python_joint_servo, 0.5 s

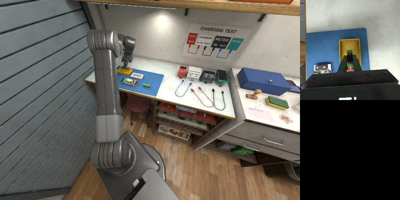R joints 41 57 43 22 72 -74, 611 -448 75, 34 18 -92, 47 -88 0, 17. Torso joints 428. Base. Camera -114 -55 602, 44 -43 -79, -70 -72 0
arm.servo_j([0.711, 1.001, 0.752, 0.391, 1.258, -1.295])
arm.gripper.move(0.017)
torso.move(0.428)
base.move(0.000, 0.000, 0.000)

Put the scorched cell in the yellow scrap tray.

arm.servo_j([0.700, 1.021, 0.749, 0.391, 1.236, -1.281])
arm.gripper.move(0.000)
